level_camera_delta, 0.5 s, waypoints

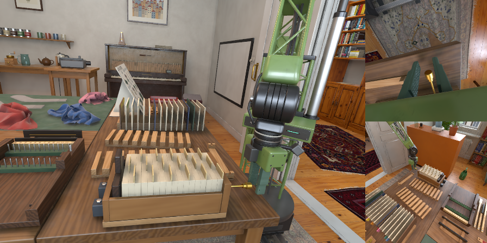R 223 330 459, 0 100 0, 18 0 -98, 30. Base. Camera 346, 2 31 95, 100 -7 0

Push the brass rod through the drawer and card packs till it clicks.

R500501500500500500470 B500500500
